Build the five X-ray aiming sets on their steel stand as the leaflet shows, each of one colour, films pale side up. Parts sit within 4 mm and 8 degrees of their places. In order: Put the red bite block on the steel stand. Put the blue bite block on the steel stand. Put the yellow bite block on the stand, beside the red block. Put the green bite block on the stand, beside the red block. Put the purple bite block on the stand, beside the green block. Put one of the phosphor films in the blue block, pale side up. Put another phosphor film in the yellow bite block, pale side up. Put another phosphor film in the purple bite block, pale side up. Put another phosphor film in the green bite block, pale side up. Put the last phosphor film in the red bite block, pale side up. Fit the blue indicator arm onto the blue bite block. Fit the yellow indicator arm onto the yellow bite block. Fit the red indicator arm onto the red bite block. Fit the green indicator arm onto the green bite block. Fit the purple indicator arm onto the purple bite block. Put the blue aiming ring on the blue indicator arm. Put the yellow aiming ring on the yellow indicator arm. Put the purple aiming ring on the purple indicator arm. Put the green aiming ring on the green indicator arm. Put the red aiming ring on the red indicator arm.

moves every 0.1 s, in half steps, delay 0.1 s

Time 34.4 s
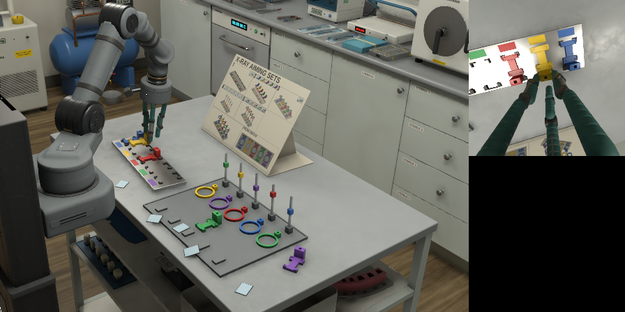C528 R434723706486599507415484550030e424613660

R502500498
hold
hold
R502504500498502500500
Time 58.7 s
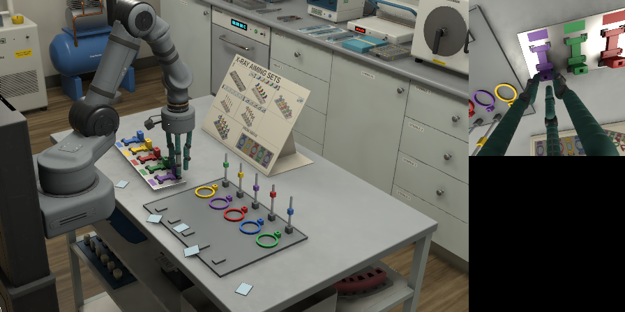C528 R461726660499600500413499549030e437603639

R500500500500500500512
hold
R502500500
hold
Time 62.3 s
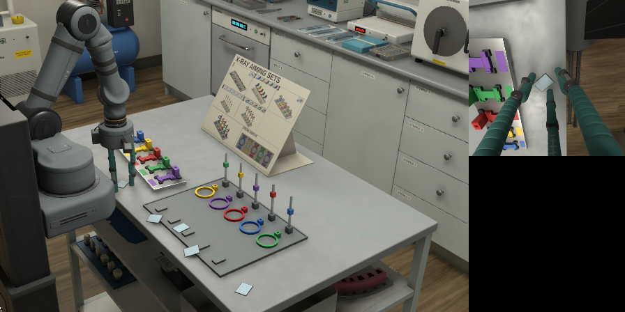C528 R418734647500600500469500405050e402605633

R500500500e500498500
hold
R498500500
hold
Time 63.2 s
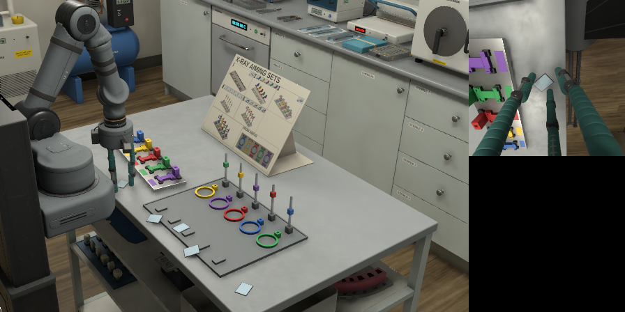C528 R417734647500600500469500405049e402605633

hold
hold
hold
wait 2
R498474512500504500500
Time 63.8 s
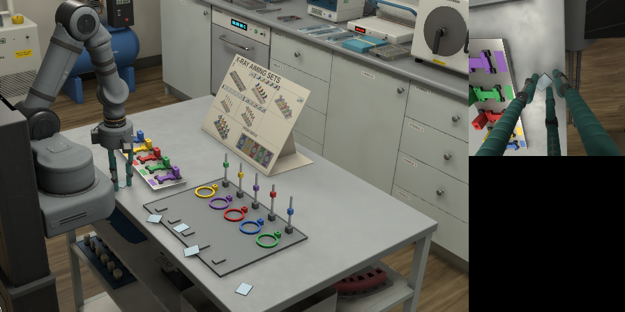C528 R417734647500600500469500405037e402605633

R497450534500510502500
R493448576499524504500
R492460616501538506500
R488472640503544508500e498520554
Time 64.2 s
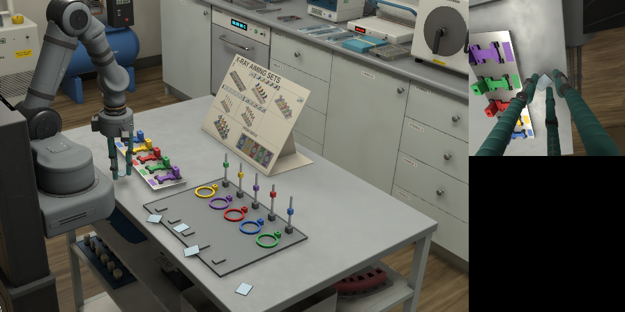C528 R416724659499600500456499410037e396602635

R487482648503546508500e505530565
R487488650505546509500e510540572
R487492650507546509500
R486500639507542507500
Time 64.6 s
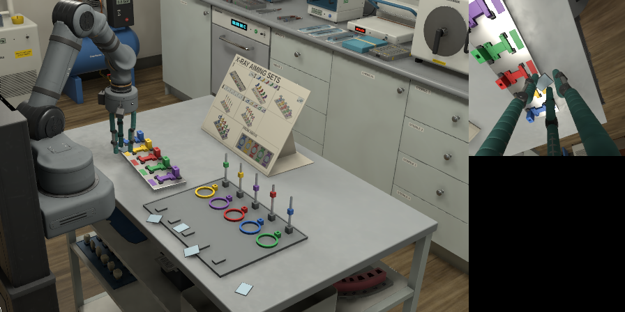C528 R414721686494600501432497427037e397608647

R489510624507536505500
R490520587508526503500
R493524551506514503500
R497516524
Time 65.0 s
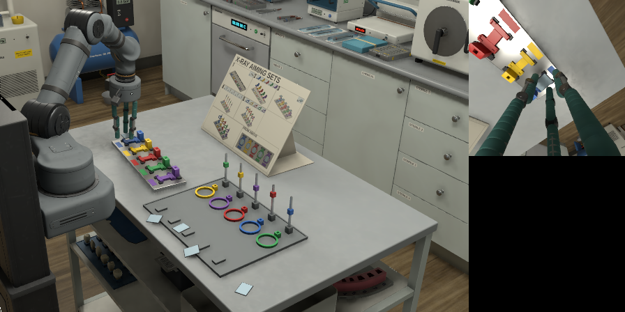C528 R411723712492600505415496448037e399619663

R501506510504502501500
R502500502
hold
hold
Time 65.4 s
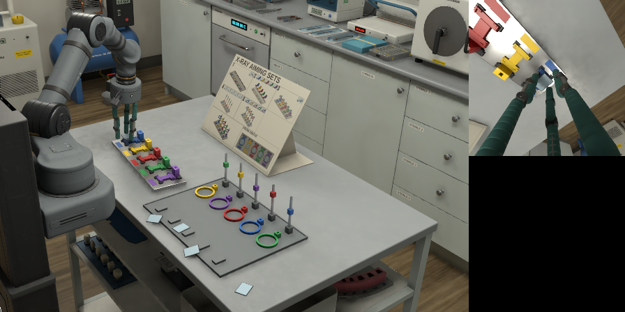C528 R411725714491599507414496450037e399620663

hold
R502502500
R504506501500502500500
R506508499
R506510499500502502500
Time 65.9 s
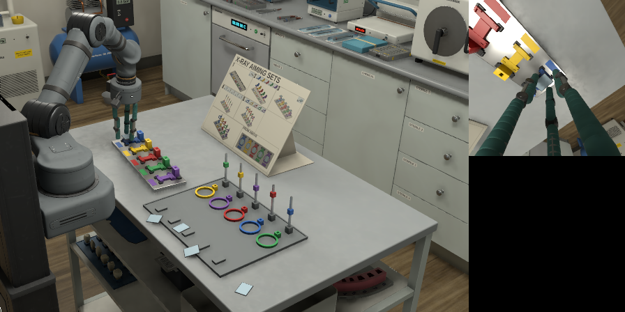C528 R411725714491599507413496450037e400620663

R502510500500502502500
R504506501500502500500
R507502497
R507502497501498496500
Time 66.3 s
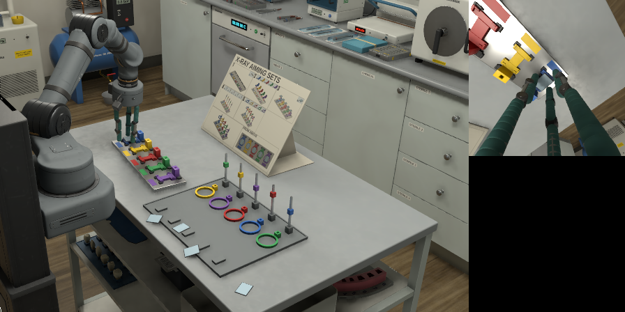C528 R412727714491599507413495451037e401621664

R504502499499494492500
R502502502493496491500
R502504502489500490500
R502504502491502493500
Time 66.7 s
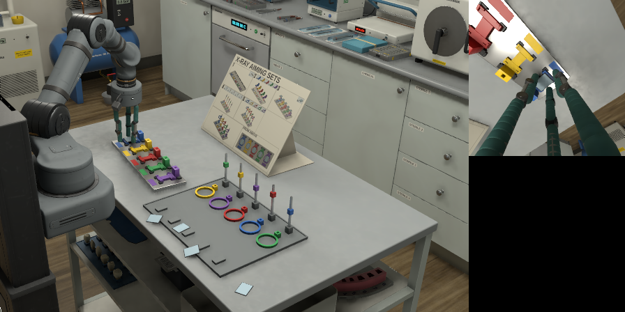C528 R413727714495600505414498449037e399621664

R504504501495504495500
hold
hold
hold
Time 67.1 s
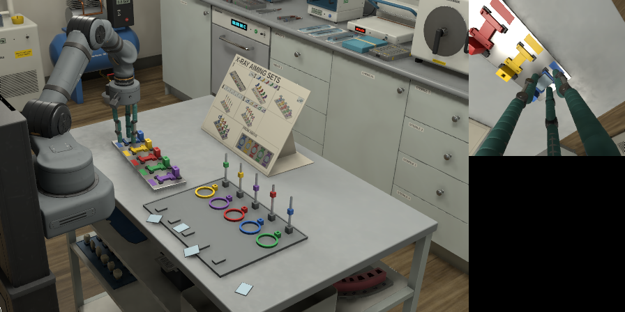C528 R413728714499600500413499451037e398623667

R502500500
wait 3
R502500500500500500511
hold
hold
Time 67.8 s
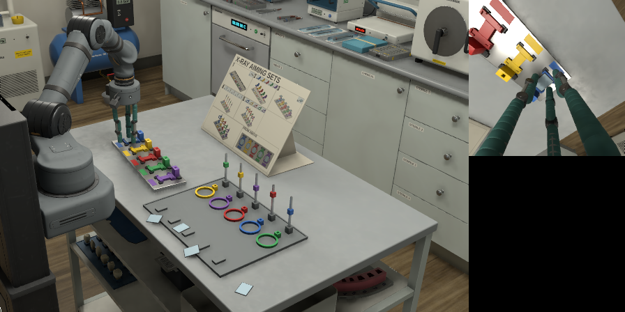C528 R413728714498600500413499451038e398623667

R498500500
R499492494
R505474478500504498500
R515460450502512498500
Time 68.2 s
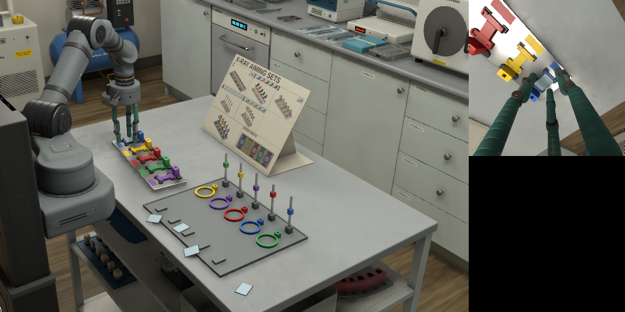C528 R413727714499600500413499451048e398622666

R527456407504522499500
R536460376506528499503
R540464362504532499500
R538466360502532498500
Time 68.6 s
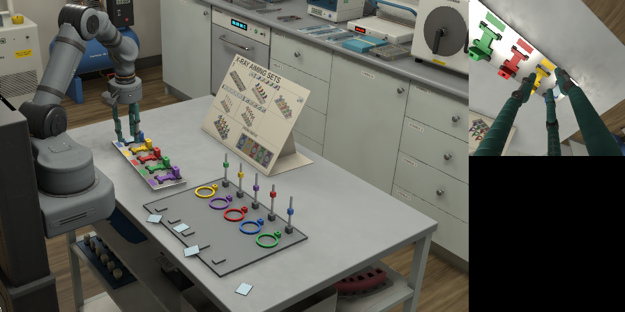C528 R420718692500600505405502467051e397606644

R538468360502532498500
R538470360502532498500
R540470358500532498500
R540470358500532498500
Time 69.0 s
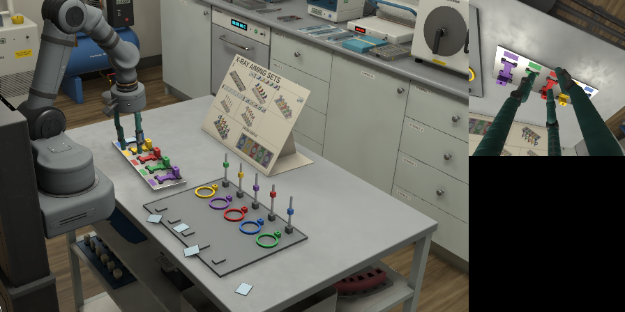C528 R427711665503600509401504489051e394599627

R540472358501532496500
R540474358499532496500e468494457
R541478354498532498500
R541482356498530498500
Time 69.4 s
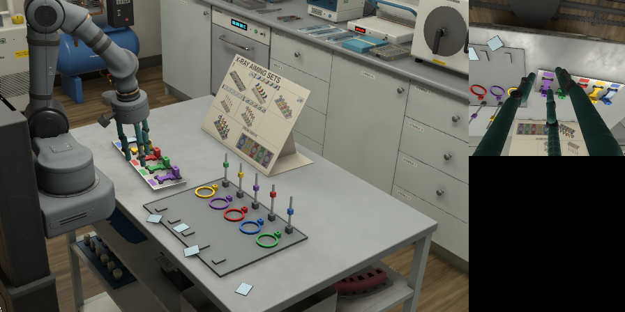C528 R436705635508599512401506513051e386595613

R541492368496528497500
R534502392496524497500
R525514423496516497500
R515518454496508499500
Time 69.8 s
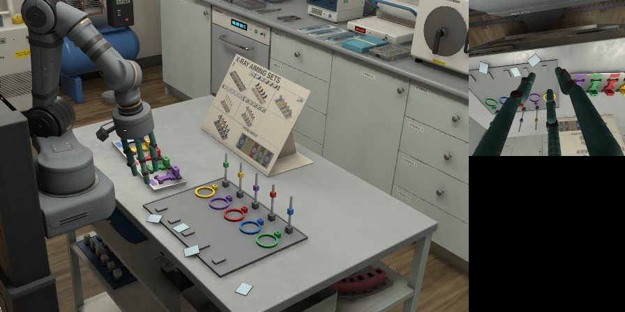C528 R444703605513598512407508535051e391595611

R509510481496504499500
R505502495
hold
hold
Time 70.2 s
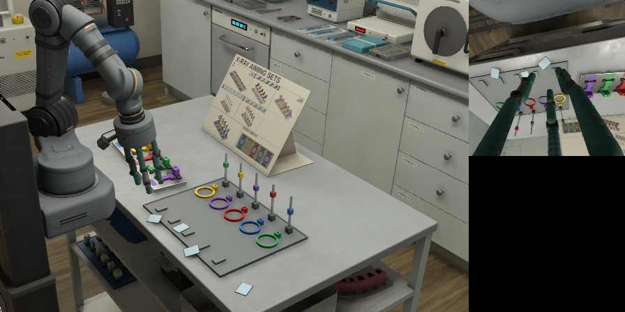C528 R446705602514598511408509537051e393595610

R500504500
R500514500e498514500
R500528500e496532499
R500542500e498542500
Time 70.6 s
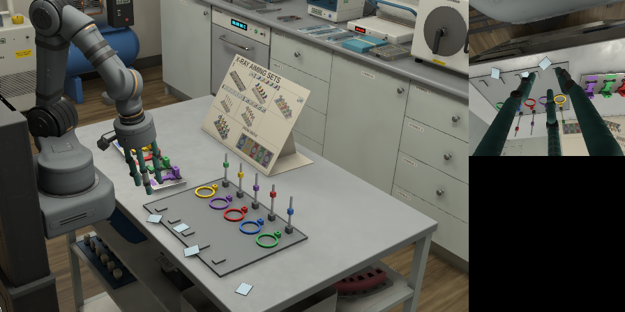C528 R446707602514599510408509537051e393596610

R500552500e504544499
R500554500e507544497
R500546500e502542498
R500540502e498540500
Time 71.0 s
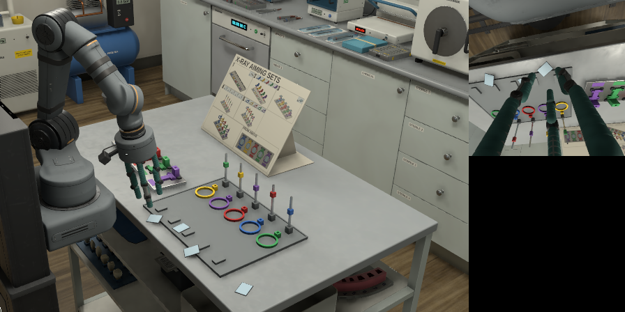C528 R446717601514599510408509537051e394606609

R500536500e496540501
R500526500e491538505
R500510500
hold
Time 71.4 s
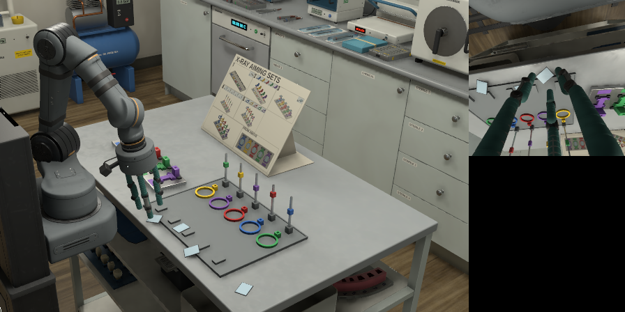C528 R446725602514599510408509537051e393614610

hold
hold
hold
R500514502498500500500
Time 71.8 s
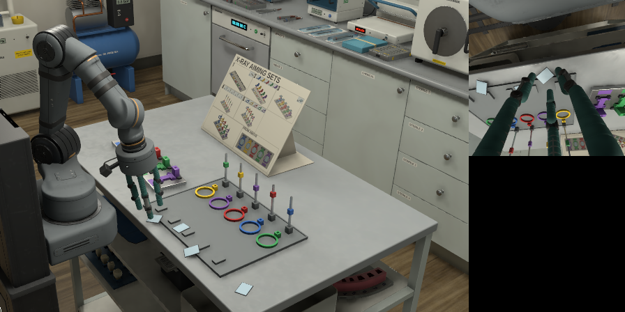C528 R446725602514599510408509537051e393615610

R500526502
R500520500
R500506500
hold
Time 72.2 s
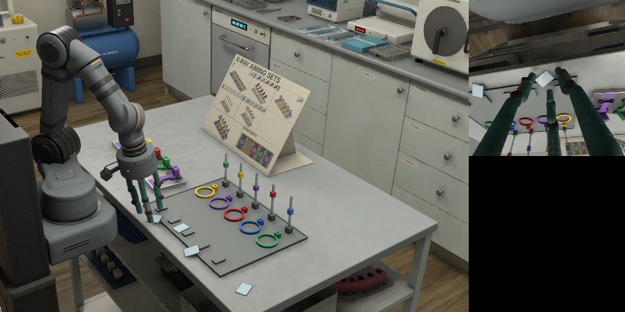C528 R446729602514599509408509537051e395615609

hold
R500502500
R502506500504500503500
R502510500505498505500
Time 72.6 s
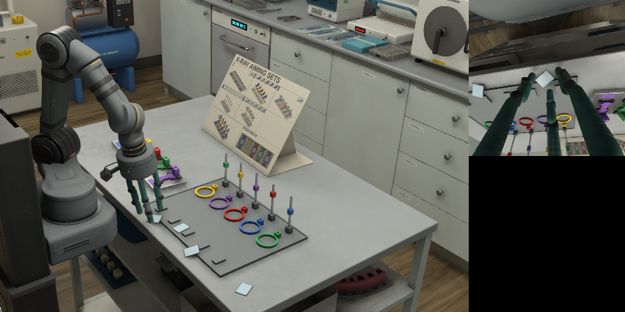C528 R446729602514599510408509537051e396615609

R504510501507500505500
R504510503
R502510502
R500510502
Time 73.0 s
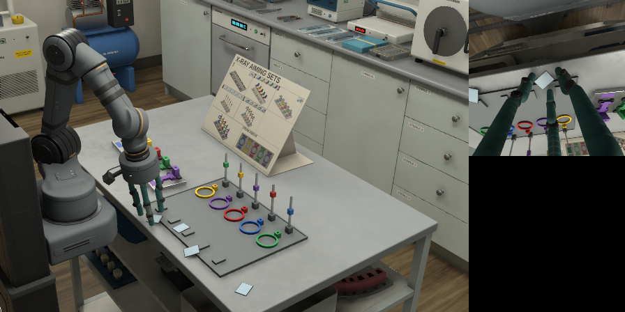C528 R447731602511598514407505537051e400616607

R500508502
R500506500
R500506500
hold
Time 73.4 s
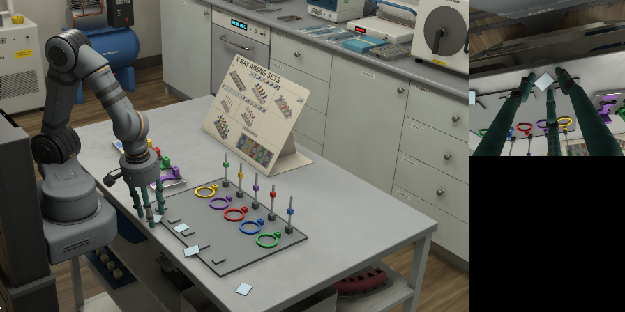C528 R447733602511598513407505537051e401617607

R500500502
hold
R500500500
hold
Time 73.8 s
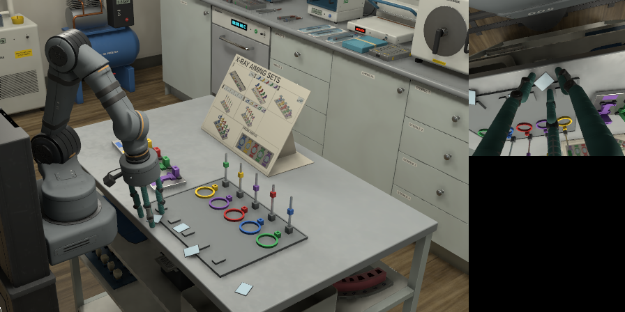C528 R447733603511599513407505537051e401617607

hold
hold
R500500500500500500483
hold
hold
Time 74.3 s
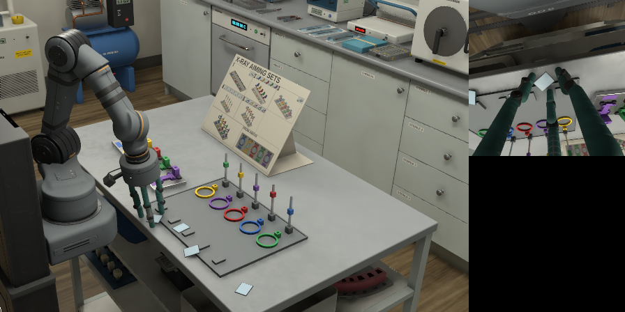C528 R447733602511598513407505537047e401617607

hold
hold
hold
hold
hold
